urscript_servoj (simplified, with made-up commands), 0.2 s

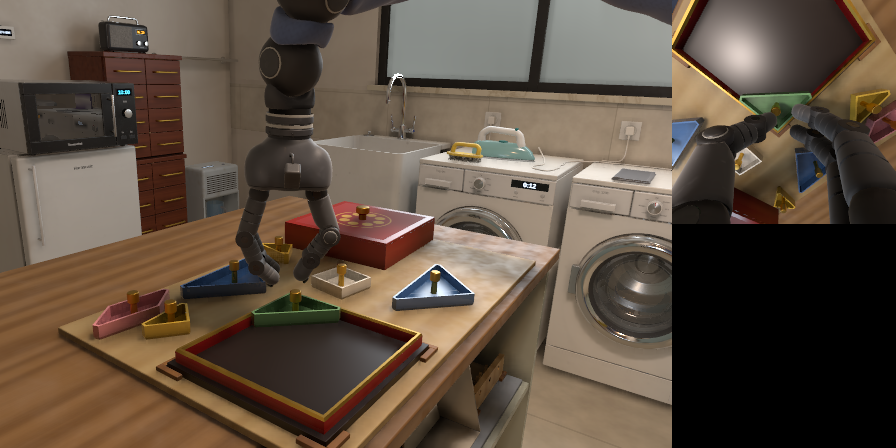R joints 113 14 -114 96 -70 19 136, 776 34 98, 2 0 -100, 83 56 2, 18, tips 0 -21 177, 15 19 178, -15 19 178. Torso joints 622. Camera 398 580 352, 47 -84 -28, -87 -49 3
servoj([1.9804, 0.2469, -1.9829, 1.6751, -1.2255, 0.3377, 2.3804])
rq_move(225)
set_thumb([0.000, -0.021, 0.177])
set_index([0.015, 0.019, 0.178])
set_middle([-0.015, 0.019, 0.178])
set_torso([0.622])

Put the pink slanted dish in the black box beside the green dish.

servoj([1.9718, 0.1871, -1.9937, 1.5471, -1.2350, 0.3771, 2.3681])
rq_move(226)
set_thumb([0.000, -0.021, 0.176])
set_index([0.015, 0.020, 0.178])
